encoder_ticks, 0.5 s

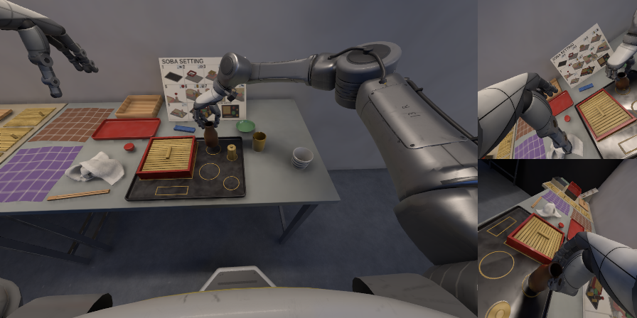R joints 92 31 -95 65 -46 46 129, 665 91 968, 0 0 -100, 9 100 0, 30, tips 14 25 134, 25 71 135, 7 71 135, -12 65 131. L joints 56 82 -14 129 84 -99 56, 540 354 1213, 0 0 -100, -100 0 0, 104, tips 9 10 133, 25 -112 135, 6 -113 135, -11 -113 131. Torso joints 693. Base. Head -3 50. Camera 134 -1 1387, 64 -3 -77, -5 -100 0
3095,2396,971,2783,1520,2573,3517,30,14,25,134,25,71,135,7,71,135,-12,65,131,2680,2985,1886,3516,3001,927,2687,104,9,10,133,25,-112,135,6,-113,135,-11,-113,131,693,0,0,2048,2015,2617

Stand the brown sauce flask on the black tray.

3072,2386,966,2777,1513,2553,3505,16,14,44,129,23,58,131,6,65,133,-11,66,131,2679,2986,1887,3517,3002,928,2687,104,9,10,133,25,-112,135,6,-113,135,-11,-113,131,693,0,0,2048,2016,2617
